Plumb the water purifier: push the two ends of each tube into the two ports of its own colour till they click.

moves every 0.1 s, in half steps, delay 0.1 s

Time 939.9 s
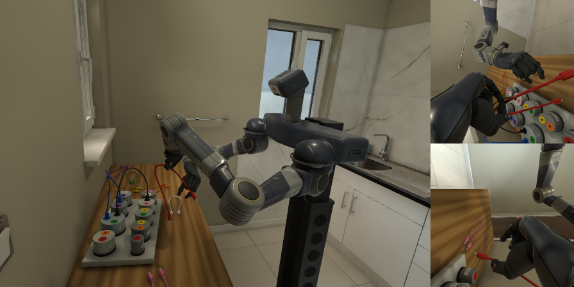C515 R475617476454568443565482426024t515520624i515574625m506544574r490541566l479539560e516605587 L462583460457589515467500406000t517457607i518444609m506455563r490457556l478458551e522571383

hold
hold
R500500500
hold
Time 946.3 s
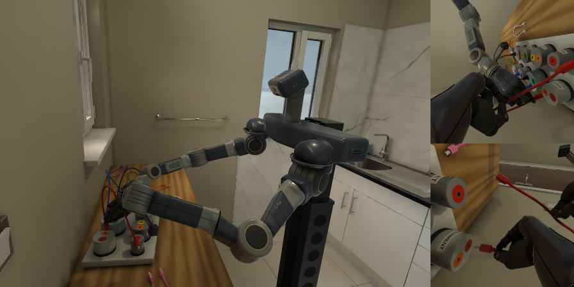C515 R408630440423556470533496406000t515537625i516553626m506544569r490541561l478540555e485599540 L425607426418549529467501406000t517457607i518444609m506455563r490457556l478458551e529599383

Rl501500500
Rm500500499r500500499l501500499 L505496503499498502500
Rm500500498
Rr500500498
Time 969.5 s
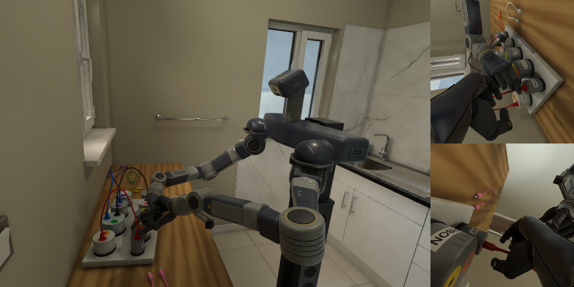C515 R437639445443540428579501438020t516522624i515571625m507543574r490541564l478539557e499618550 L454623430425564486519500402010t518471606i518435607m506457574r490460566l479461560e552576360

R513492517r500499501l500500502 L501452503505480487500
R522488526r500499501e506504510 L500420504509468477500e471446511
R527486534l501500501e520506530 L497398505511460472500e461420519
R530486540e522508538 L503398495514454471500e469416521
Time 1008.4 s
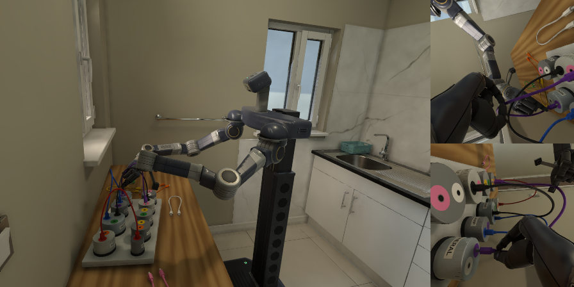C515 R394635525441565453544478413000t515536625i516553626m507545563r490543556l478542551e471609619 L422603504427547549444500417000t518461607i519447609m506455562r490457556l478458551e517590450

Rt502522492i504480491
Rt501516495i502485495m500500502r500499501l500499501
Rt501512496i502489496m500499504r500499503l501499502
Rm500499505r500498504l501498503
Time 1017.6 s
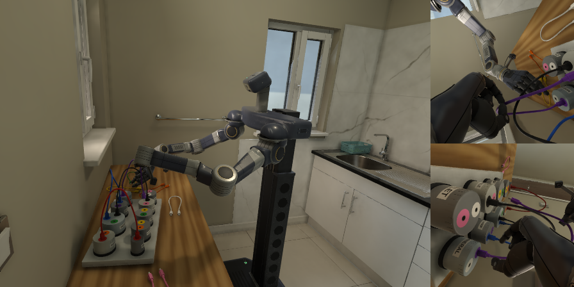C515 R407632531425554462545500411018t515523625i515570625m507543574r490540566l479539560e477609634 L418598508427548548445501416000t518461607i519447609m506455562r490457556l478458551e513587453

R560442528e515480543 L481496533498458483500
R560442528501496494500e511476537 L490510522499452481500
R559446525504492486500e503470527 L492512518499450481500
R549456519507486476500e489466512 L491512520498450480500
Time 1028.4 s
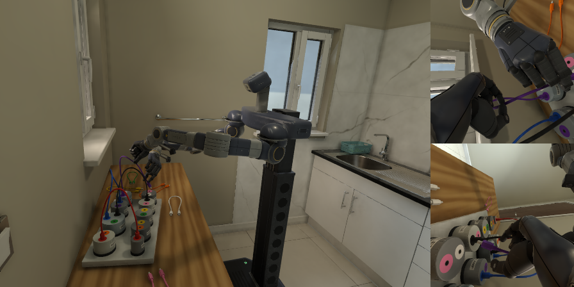C515 R422627528461571442564475427024t515520625i515574626m507544574r490540566l479539560e474608631 L407603522440577477536500407000t518461607i519447609m506455562r490457556l478458551e507557461

hold
hold
hold
hold
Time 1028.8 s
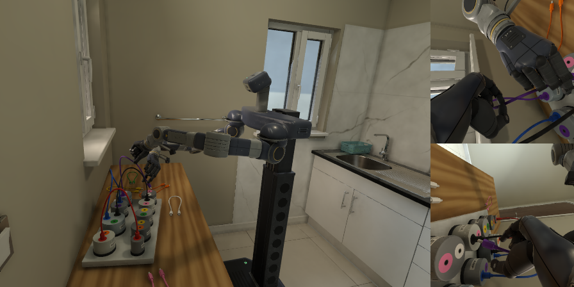C515 R422627528461571442564476427024t515520625i515574626m507544574r490540566l479539560e474608630 L407603522440576477536500407000t518461607i519447609m506455562r490457556l478458551e507557461

Rt500506500i500493500
hold
Rt500506499i500493499
Rt500506499i500493499
Rt500505500i500494500
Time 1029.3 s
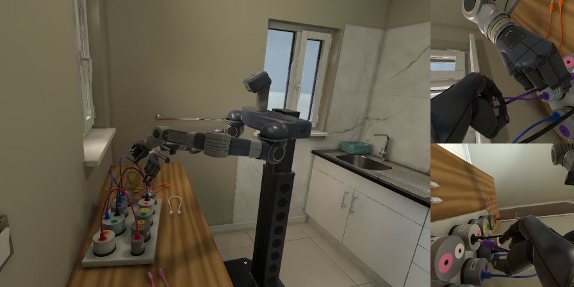C515 R422627528461571442564476427016t515525625i515568626m507544574r490540566l479539560e474608630 L407603522440577477536500407000t518461607i519447609m506455562r490457556l478458551e507557461

Rt500503500
Rt500503500i500495500
Rt500504500i501494500
Ri501494500
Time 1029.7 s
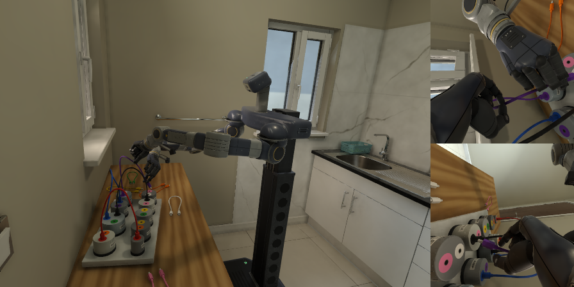C515 R422627528461571442564476427008t515530624i515562626m507544574r490540566l479539560e474608630 L407603522440577477536500407000t518461607i519447609m506455562r490457556l478458551e507557461

Rt500504500i501494500
Rt500504500i501494500
Rt500504500i501494499
Rt500504500i501494499
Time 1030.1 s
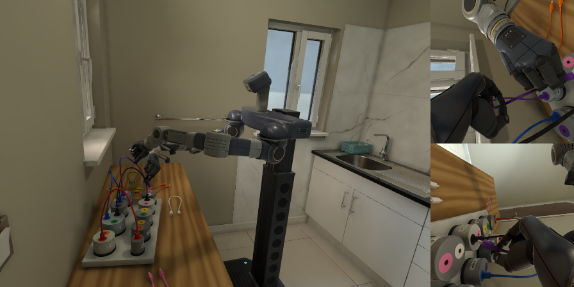C515 R422627528461571442564476427000t515534624i516555626m507544574r490540566l479539560e474608630 L407603522440577477536500407000t518461607i519447609m506455562r490457556l478458551e507557461

Rt500505500i501494498
Rt499506500
Rt500503499i500497499
Rt500510497i501490497m500500499r500500499l500500499
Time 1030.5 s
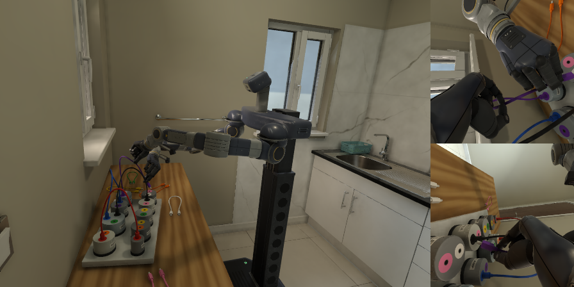C515 R422627528461571442564476427000t515536625i517552626m507544574r490540566l479539560e474608630 L407603522440577477536500407000t518461607i519447609m506455562r490457556l478458551e507557461

Rt501513495i502486495m500500497r500500497l501500497
hold
Rm500500497r500500497
Rm500500497r500500497l500500497
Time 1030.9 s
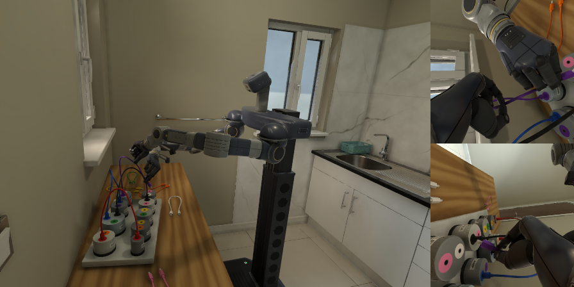C515 R422627528461571442564476427000t516537625i517550625m507544572r490540563l479539557e474608630 L407603522440577477536500407000t518461607i519447609m506455562r490457556l478458551e507557461

Rm500500497
Rm500500497r500500497
Rm500500497r500500497l500501498
Rm500500497l500501498
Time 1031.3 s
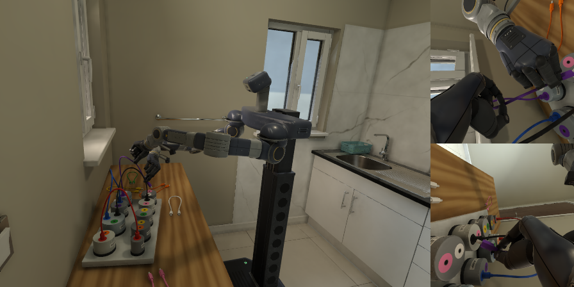C515 R422627528461571442564476427000t516537625i517550625m507544568r491540560l479539555e474608630 L407603522440576477536500407000t518461607i519447609m506455562r490457556l478458551e507557461

Rm500500497r500501498l500501498
Rm500500497l500501498
Rr499501499
Rm500501498r499501499l500501499
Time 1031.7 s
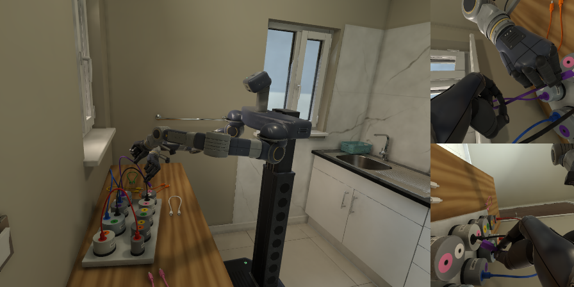C515 R422627528461571442564476427000t516537625i517550625m507544564r491541558l478541552e474608630 L407603522440576477536500407000t518461607i519447609m506455562r490457556l478458551e507557461

Rl500501499
Rr500501499
Rr500502499
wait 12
Lt503479484i505520483m500501502r500501501l501501501
Lt501494494i501504494m500501507r500502504l501503503
Lt500509500i499488499m500501507r500501506l501502507
Lt499514500i498485499r500502508l500501505
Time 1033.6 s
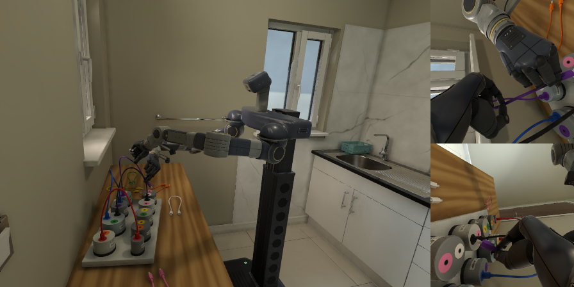C515 R422627528461571442564476427000t516537625i517550625m507545563r490543556l478542551e474608630 L407603522440576477536500407000t518461607i519447608m507456565r490458557l478459552e507557461

Lt500516501i498483500l500500503
Lt500509500i499492500m500500505l500500502
Lt500502500i500498501r500500502
L504498500i500502501
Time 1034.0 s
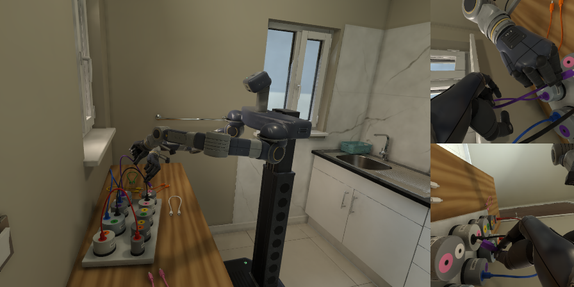C515 R422627528461571442564476427000t516537625i517550625m507545563r490543556l478542551e474608630 L407603522440577477536500407017t517475606i517430607m507456570r490460565l478461557e507557461

L519482504l501500501
L539462509l501500501
L564462500
R503496499 L583480483e552462458
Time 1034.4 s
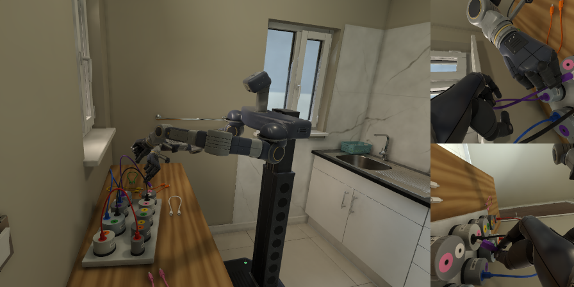C515 R422627528461571442564476427000t516537625i517550625m507545563r490543556l478542551e474608630 L411599522440577477536500407016t517475607i517432608m507456574r490460566l479461559e509553459

R491498483498502511500 L592498468e562474448
R475502463496502523500 L594508462500502500500e564506440
R461506443494502534500 L580524465500516507500e564546433
R453506434492504542500 L560538472499534518500
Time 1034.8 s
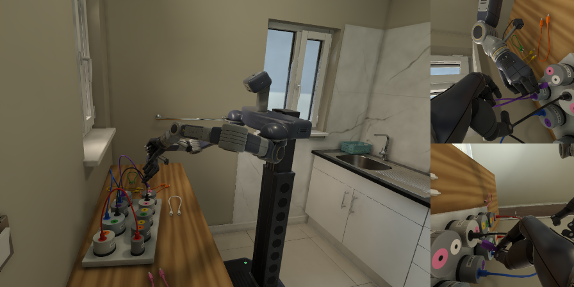C515 R419627524455567441565480427000t516537625i517549625m507545563r490543556l478542551e473608628 L429597517439576477535500406015t517475607i517432608m507456574r490460566l479461559e522548448

R451504433491504543500t501514495i502487495 L536542482499544525500
R451506437490504541500t501517494i503485494 L517542491501546526500
R457508443493504533500t501519493i503483492 L506542497499546525500
R461510452496502523500t502522492i504479491e492498442 L502542497498548527500
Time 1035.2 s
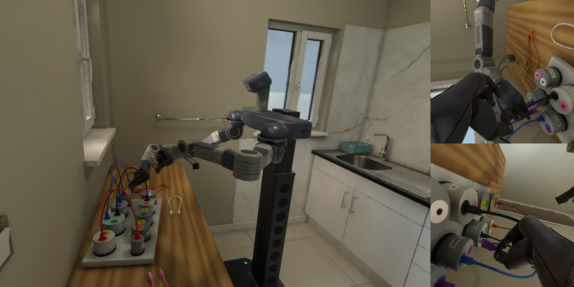C515 R407628510436547439567496426000t515536625i517551625m507545563r490543556l478542551e471611616 L437606513424565497507504400015t517475607i517432608m507456574r490460566l479461559e533570436

R467510458496502514500t503525490i505476489e490490446 L502540497498546527500
R469510461498502508500 L502534497498540524500
R479508472t503526489i505476488 L503524499496528519500
R491504488 L502512501499514509500
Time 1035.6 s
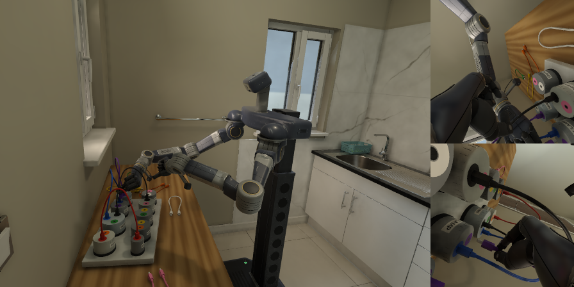C515 R398631499430538439566502425000t515537625i517550625m507545563r490543556l478542551e469609602 L437614513417549526471501404015t517475607i517432608m507456574r490460566l479461559e537601441

hold
Rt503525490
L502498501497500501500
hold
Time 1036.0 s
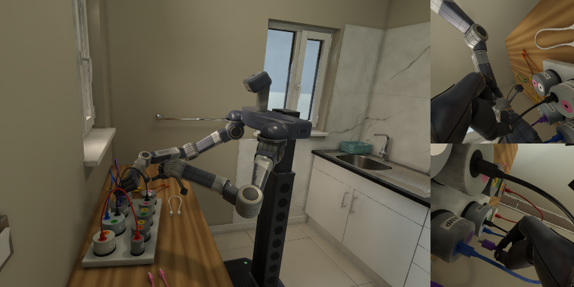C515 R397631498430538439566502425000t515538624i517551625m507545563r490543556l478542551e469609601 L437615513416547529468501405015t517475607i517432608m507456574r490460566l479461559e537602441

hold
R503498502
hold
R502498504
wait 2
